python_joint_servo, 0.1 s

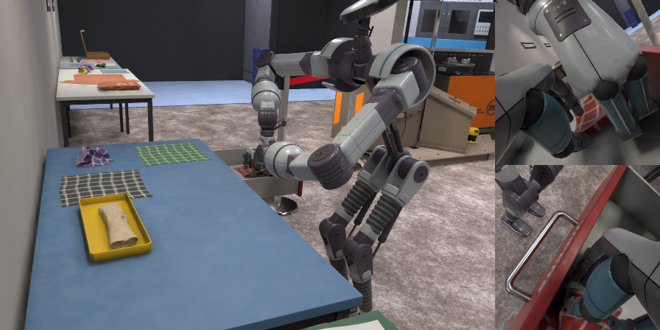R joints 101 75 -116 137 57 -57 -21, 364 -302 757, 4 -47 -88, 1 88 -47, 29, tips 22 33 153, 29 82 154, 6 83 154. L joints 82 20 -99 106 46 -16 8, 448 -296 762, 1 -47 -88, -1 88 -47, 28, tips 22 -33 153, 30 -82 155, 6 -82 154. Torso joints 452. Base. Camera 1196 1431 1433, -37 -87 -33, -93 38 4
right.servo_j([1.764, 1.313, -2.029, 2.396, 0.986, -1.001, -0.365])
right.gripper.move(0.029)
right.move_thumb(0.022, 0.033, 0.153)
right.move_index(0.029, 0.082, 0.154)
right.move_middle(0.006, 0.083, 0.154)
left.servo_j([1.433, 0.355, -1.722, 1.854, 0.797, -0.275, 0.135])
left.gripper.move(0.028)
left.move_thumb(0.022, -0.033, 0.153)
left.move_index(0.030, -0.082, 0.155)
left.move_middle(0.006, -0.082, 0.154)
torso.move(0.452)
base.move(0.000, 0.000, 0.000)

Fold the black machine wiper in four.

right.servo_j([1.775, 1.287, -2.042, 2.402, 0.980, -0.996, -0.332])
right.move_thumb(0.021, 0.034, 0.153)
left.servo_j([1.462, 0.375, -1.749, 1.870, 0.821, -0.264, 0.128])
left.move_thumb(0.021, -0.034, 0.153)
left.move_index(0.030, -0.083, 0.155)
